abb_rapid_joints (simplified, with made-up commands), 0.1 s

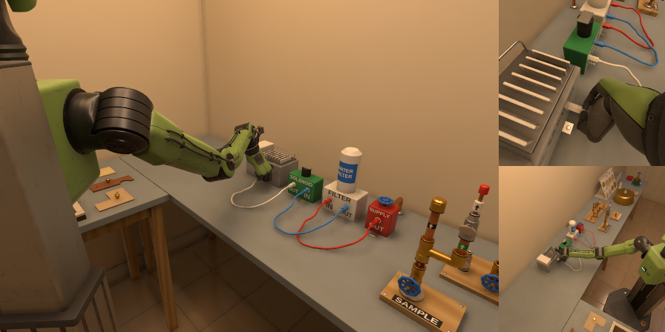R joints 44 27 52 -93 132, 606 -486 41, 53 0 -85, -70 -58 -43, 0, tips 17 43 104, 18 59 106, 7 45 63, -10 43 56. Torso joints 662. Base. Camera -485 -381 567, 92 -4 -40, -5 -100 0
MoveAbsJ [44.2,27.3,51.7,-92.6,132.1], v10, fine, tool0;
g_MoveTo 0.0;
Set_thumb [17.0,42.9,104.1];
Set_index [18.4,59.3,106.2];
Set_middle [6.8,45.0,62.8];
Set_ring [-9.9,42.6,56.3];
Set_torso [661.7];
Set_base [0.0,0.0,0.0];

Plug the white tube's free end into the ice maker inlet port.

MoveAbsJ [45.9,27.9,48.2,-90.0,130.7], v150, fine, tool0;
Set_thumb [23.5,68.4,80.2];
Set_index [26.8,26.8,81.0];
Set_middle [6.8,45.0,62.7];
Set_ring [-9.9,42.2,56.4];
Set_base [-0.3,0.0,0.0];
